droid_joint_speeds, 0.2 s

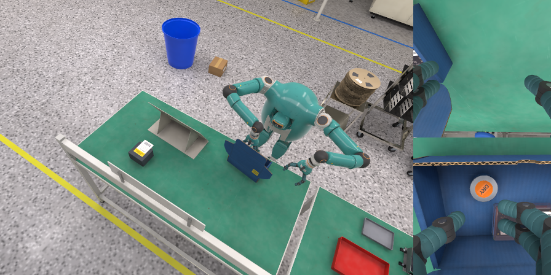R joints 109 48 -84 106 95 -78 -11, 448 -44 100, 8 3 -100, -4 100 3, 35, tips 0 -27 146, 12 25 147, -12 25 147. L joints 62 86 -29 118 94 -81 -58, 464 277 170, 29 -24 -93, 32 94 -14, 93, tips 0 55 145, 12 -54 147, -12 -55 147. Torso joints 455. Base. Camera 1404 208 1464, -50 -31 -81, -64 76 10

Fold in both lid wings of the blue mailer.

[0.23, 0.39, 0.24, -0.04, 0.40, -0.14, -1.25, 0.76, 0.000, 0.013, -0.004, 0.000, -0.012, -0.006, 0.000, -0.015, 0.002, 0.45, -0.47, -0.13, -0.49, 0.10, -0.40, -0.93, 0.38, 0.000, -0.017, 0.000, 0.000, 0.035, -0.001, 0.000, 0.036, -0.001, 0.001, 0.000, 0.000, 0.00]
